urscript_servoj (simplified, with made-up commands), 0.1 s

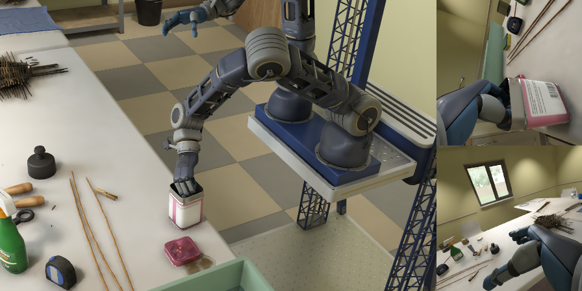R joints 61 3 -12 136 87 69 -64, 488 -368 365, 65 63 -42, 70 -71 2, 81, tips 13 -10 103, 18 89 104, 3 90 105, -11 90 102. L joints 1 51 35 110 97 -76 -59, 659 67 87, -20 36 -91, -75 -65 -10, 2, tips 13 -29 104, 13 -50 106, 6 -37 57, -9 -35 50. Torso joints 492. Camera 1208 1086 1022, -44 -71 -55, -87 48 6
right: servoj([1.0629, 0.0610, -0.2154, 2.3768, 1.5177, 1.2010, -1.1092])
right: rq_move(0)
right: set_thumb([0.013, -0.010, 0.103])
right: set_index([0.018, 0.089, 0.104])
right: set_middle([0.003, 0.090, 0.105])
right: set_ring([-0.011, 0.090, 0.102])
left: servoj([0.0157, 0.8847, 0.6153, 1.9117, 1.6884, -1.3262, -1.0309])
left: rq_move(248)
left: set_thumb([0.013, -0.029, 0.104])
left: set_index([0.013, -0.050, 0.106])
left: set_middle([0.006, -0.037, 0.057])
left: set_ring([-0.009, -0.035, 0.050])
set_torso([0.492])

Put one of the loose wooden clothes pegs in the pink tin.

left: rq_move(247)
left: set_thumb([0.013, -0.028, 0.104])
left: set_index([0.013, -0.051, 0.106])
